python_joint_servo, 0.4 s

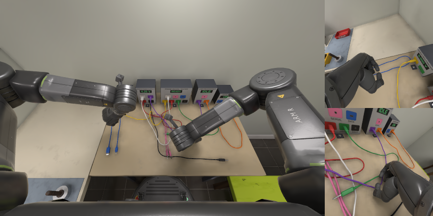R joints 89 19 -126 125 -128 95 -6, 336 -121 807, 9 12 -99, 56 -83 -5, 9, tips 17 30 106, 18 64 108, 7 44 70, -10 40 65, -22 40 57. L joints 98 37 -111 121 -108 104 15, 402 212 915, 35 -6 -93, 20 -97 14, 0, tips 18 -37 104, 19 -57 106, 6 -43 73, -10 -40 65, -21 -39 59. Torso joints 300. Base. Head 0 50. Camera 85 1 1384, 61 0 -79, 0 -100 0
right.servo_j([1.555, 0.340, -2.198, 2.180, -2.239, 1.656, -0.102])
right.gripper.move(0.009)
right.move_thumb(0.017, 0.030, 0.106)
right.move_index(0.018, 0.064, 0.108)
right.move_middle(0.007, 0.044, 0.070)
right.move_ring(-0.010, 0.040, 0.065)
right.move_little(-0.022, 0.040, 0.057)
left.servo_j([1.709, 0.638, -1.944, 2.118, -1.882, 1.813, 0.256])
left.gripper.move(0.000)
left.move_thumb(0.018, -0.037, 0.104)
left.move_index(0.019, -0.057, 0.106)
left.move_middle(0.006, -0.043, 0.073)
left.move_ring(-0.010, -0.040, 0.065)
left.move_little(-0.021, -0.039, 0.059)
torso.move(0.300)
base.move(0.000, 0.000, 0.000)
head.move(0.001, 0.873)

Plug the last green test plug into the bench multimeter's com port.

right.servo_j([1.721, 0.583, -2.246, 2.363, -2.403, 1.482, -0.270])
right.gripper.move(0.008)
right.move_thumb(0.017, 0.031, 0.106)
right.move_index(0.018, 0.063, 0.107)
right.move_middle(0.007, 0.044, 0.074)
right.move_ring(-0.010, 0.040, 0.066)
right.move_little(-0.021, 0.040, 0.059)
left.servo_j([1.738, 0.373, -1.998, 1.921, -1.597, 1.765, 0.534])
left.gripper.move(0.005)
left.move_thumb(0.018, -0.033, 0.106)
left.move_index(0.018, -0.061, 0.108)
left.move_middle(0.006, -0.044, 0.074)
left.move_ring(-0.010, -0.040, 0.067)
left.move_little(-0.021, -0.039, 0.060)
torso.move(0.299)
